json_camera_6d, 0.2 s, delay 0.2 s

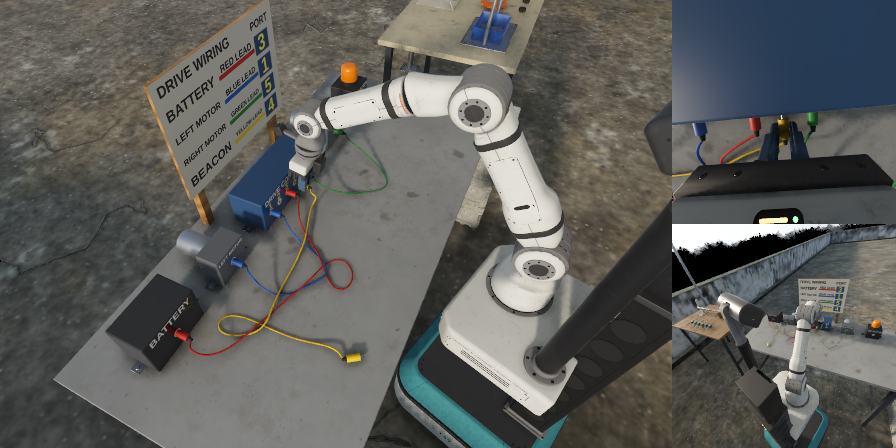R -84 -109 1134, -14 58 80, 45 -69 57, 13. Base. Camera 852, -1 -64 -77
{"arm": {"position": [-0.084, -0.109, 1.134], "rotation": [-0.884, -0.437, 0.166, 0.447, -0.688, 0.572], "gripper": 0.013}, "base": [0.000, 0.000, 0.000]}

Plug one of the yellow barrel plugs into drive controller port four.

{"arm": {"position": [-0.098, -0.114, 1.139], "rotation": [-0.884, -0.437, 0.166, 0.447, -0.688, 0.572], "gripper": 0.000}, "base": [0.000, 0.000, 0.001]}
